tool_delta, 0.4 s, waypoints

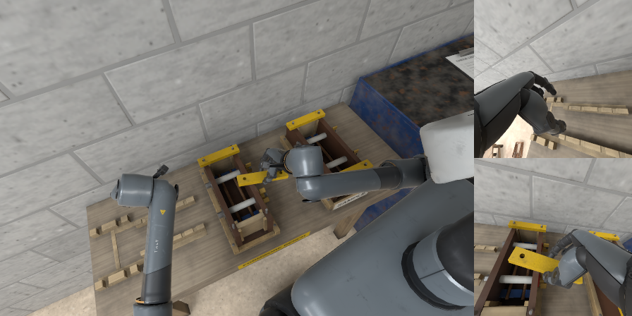R 17 711 426, -37 92 -13, -8 11 99, 16, tips 17 22 124, 25 65 125, 6 45 64, -14 43 56. L -366 698 348, 0 100 1, 86 0 -52, 39, tips 17 -8 123, 27 -84 125, 6 -44 75, -13 -41 66. Base. Camera 931, -8 82 57, 100 10 0

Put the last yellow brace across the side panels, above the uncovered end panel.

R528427553510483485484t503517496i499483494m500500500r500500500 L500499500500500501500t500500500i500500500m500500499r500500500 B500500500
